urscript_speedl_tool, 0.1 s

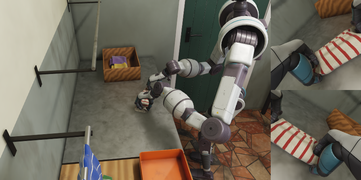R 136 1091 1440, -4 100 1, -95 -4 32, 34, tips 21 25 154, 30 82 154, 6 78 155. L 54 1091 1243, -4 100 1, 91 4 -41, 31, tips 21 -29 154, 29 -81 155, 6 -79 154. Base. Camera 1913, 0 60 80, 100 1 0

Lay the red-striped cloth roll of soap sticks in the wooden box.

speedl(in_tool([0.004, 0.002, 0.004, 0.00, 0.00, 0.00]), a=5) # right
rq_move(208) # right
set_thumb([-0.003, 0.013, -0.004]) # right
set_index([0.000, -0.017, 0.000]) # right
set_middle([0.000, -0.016, 0.000]) # right
speedl(in_tool([0.000, -0.003, 0.000, 0.00, 0.00, 0.00]), a=5) # left
rq_move(212) # left
set_thumb([0.000, -0.016, -0.005]) # left
set_index([0.000, 0.015, -0.004]) # left
set_middle([0.000, 0.014, 0.000]) # left
set_base([0.000, 0.000, 0.00])
